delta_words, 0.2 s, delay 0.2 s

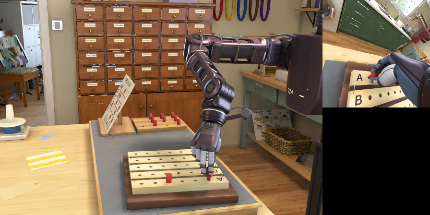R 127 376 780, 0 100 0, -41 0 -91, 8, tips 12 30 105, 20 50 105, 5 51 106, -9 36 47, -18 35 43. Base. Camera 480, 0 27 96, 100 -2 0

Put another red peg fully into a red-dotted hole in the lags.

R up 20 near 3 open 8t500496500i500504500m500504500r500500501l500500500 B500500500
